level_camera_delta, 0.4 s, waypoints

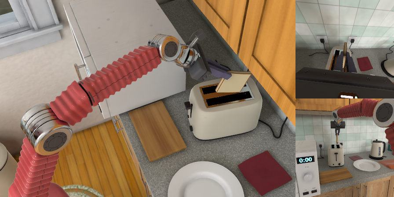R 201 869 770, 75 64 15, 19 1 -98, 11. Camera 2110, -6 79 61, 100 7 0

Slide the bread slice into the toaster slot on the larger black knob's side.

R499504499500501500497
